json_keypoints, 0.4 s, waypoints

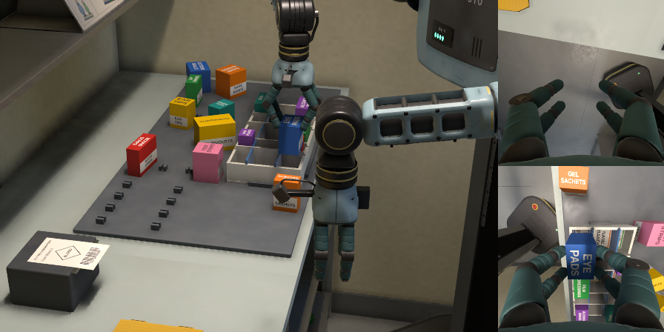R 361 -199 149, 0 0 -100, 78 -63 0, 38, tips 19 -27 131, 19 28 131, -19 27 131, -19 -28 131. L 559 259 135, 0 0 -100, -51 -86 0, 49, tips 19 32 131, 19 -32 131, -19 -32 131, -19 32 131. Base. Camera 1155 1121 810, -42 -79 -45, -89 47 0
{"right": {"points": [360.4, -198.8, 269.2, 338.0, -180.6, 149.2, 383.5, -217.0, 149.3], "thumb": [18.7, -26.9, 131.2], "index": [18.6, 27.6, 130.9], "middle": [-18.6, 26.9, 131.0], "ring": [-18.6, -27.7, 131.1]}, "left": {"points": [559.4, 259.0, 255.0, 541.6, 229.9, 134.9, 576.8, 288.7, 135.1], "thumb": [18.6, 32.5, 130.6], "index": [18.6, -32.3, 131.0], "middle": [-18.6, -32.4, 131.0], "ring": [-18.6, 32.2, 131.0]}, "base": [0.0, 0.0, 0.000]}

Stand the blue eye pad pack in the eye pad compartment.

{"right": {"points": [362.1, -202.4, 227.7, 344.3, -188.4, 107.9, 378.2, -215.3, 107.5], "thumb": [18.7, -23.0, 130.4], "index": [18.6, 21.4, 129.4], "middle": [-18.6, 20.2, 129.5], "ring": [-18.6, -21.9, 130.1]}, "left": {"points": [559.5, 259.0, 254.9, 541.7, 230.0, 134.9, 576.9, 288.8, 135.0], "thumb": [18.6, 32.3, 130.6], "index": [18.6, -32.6, 131.0], "middle": [-18.6, -32.5, 131.1], "ring": [-18.6, 32.3, 131.1]}, "base": [0.1, 0.1, 0.000]}
